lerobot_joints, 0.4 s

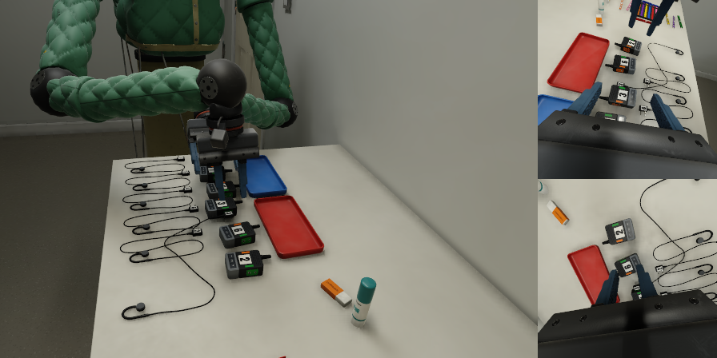R joints 51 16 -47 79 -139 96 51, 924 -42 134, 19 6 -98, -16 -98 -9, 32. L joints 23 13 -45 110 -11 -79 -134, 768 -31 108, 79 -3 -61, -4 -100 0, 85. Torso joints 767. Camera 1506 -225 521, -79 35 -50, 37 93 7
{"right_j1.pos": 51.5, "right_j2.pos": 15.6, "right_j3.pos": -47.4, "right_j4.pos": 79.3, "right_j5.pos": -139.2, "right_j6.pos": 96.1, "right_j7.pos": 51.4, "right_grip.pos": 29, "left_j1.pos": 23.1, "left_j2.pos": 13.3, "left_j3.pos": -45.2, "left_j4.pos": 110.1, "left_j5.pos": -11.0, "left_j6.pos": -78.8, "left_j7.pos": -133.9, "left_grip.pos": 78, "t1.pos": 766.9}

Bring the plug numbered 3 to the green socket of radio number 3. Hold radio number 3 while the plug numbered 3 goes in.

{"done": true}
